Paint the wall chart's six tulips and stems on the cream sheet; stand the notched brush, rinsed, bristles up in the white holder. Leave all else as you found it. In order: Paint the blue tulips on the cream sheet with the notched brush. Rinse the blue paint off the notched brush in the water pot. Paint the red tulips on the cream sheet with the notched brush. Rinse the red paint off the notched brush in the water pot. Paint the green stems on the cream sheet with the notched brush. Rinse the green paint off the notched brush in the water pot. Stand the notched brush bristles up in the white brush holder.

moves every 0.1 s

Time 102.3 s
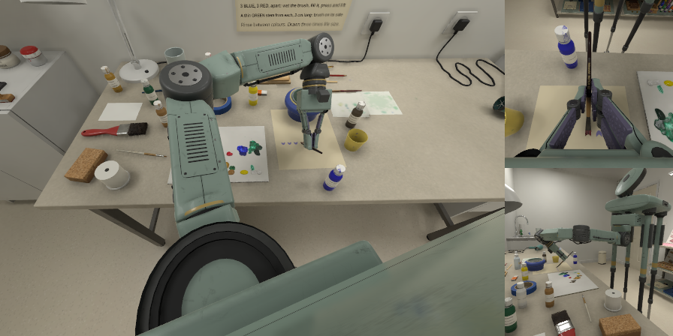C558 R546612345503574432400500495008e471562334 E480557

R505488500
R510492500
R512497501
R512502501
R507507500
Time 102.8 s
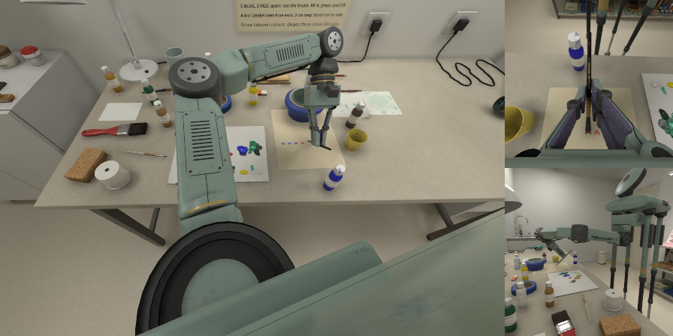C558 R551610346503574432400500495008e475561335 E480557

R502510500
R500510500
R500508500
R500504500
R500500500
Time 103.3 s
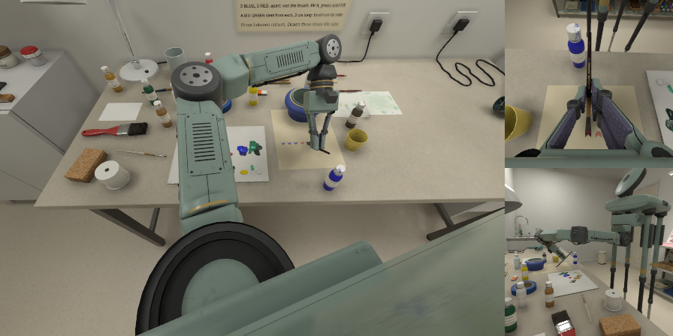C558 R552614346503574432400500495008e476563336 E480557

R500493500e500493499
R501488500
R505488500
R510492500
R513498501
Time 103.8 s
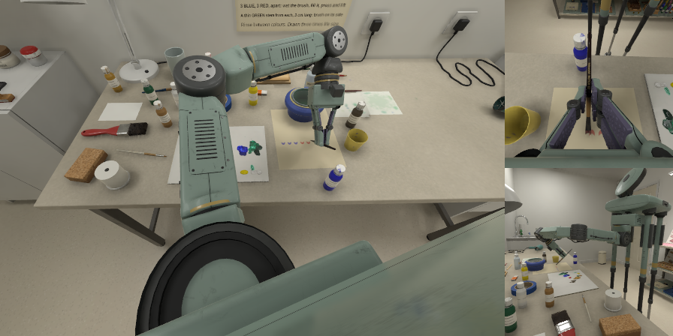C558 R554609346503574432400500495008e477560336 E480557

R512502501
R507507500
R502510500
R500510500
R500508500
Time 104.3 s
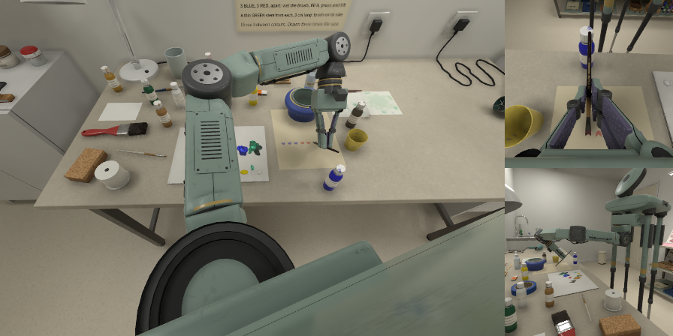C558 R557613346503574432400500495008e480563337 E480557

R500505500
R500500500
R500490500
R500480501500499500500
R500472503500497500500e499485498
